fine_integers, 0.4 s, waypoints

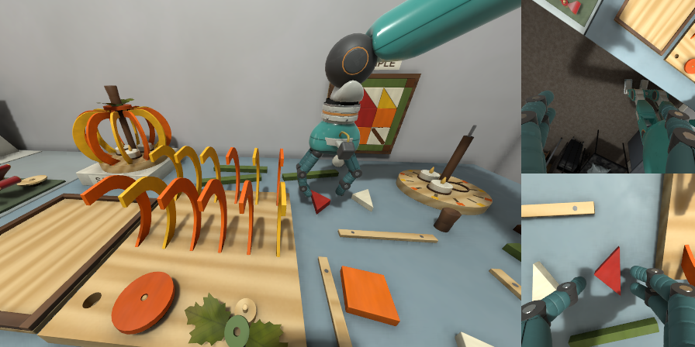R 421 -301 23, 0 0 -100, 49 87 0, 53, tips 0 -36 146, 12 35 147, -12 35 147. L 299 371 317, 0 0 -100, 0 -100 0, 126, tips 0 75 145, 12 -74 147, -12 -74 147. Base. Head -25 29. Camera 190 -39 235, 79 -37 -48, -43 -90 0
42059,-30123,2291,7965,30362,-35,5341,0,-3576,14560,1152,3468,14671,-1152,3481,14701,29911,37070,31653,31399,40,77,12610,0,7514,14545,1151,-7403,14656,-1152,-7403,14656,0,0,0,-4408,4989

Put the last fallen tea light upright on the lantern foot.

42035,-30240,-7,7981,30420,49,5447,0,-3643,14563,1152,3548,14675,-1151,3517,14705,29940,37077,31629,31400,41,69,12610,0,7514,14544,1151,-7402,14656,-1152,-7403,14656,13,15,0,-4412,4989
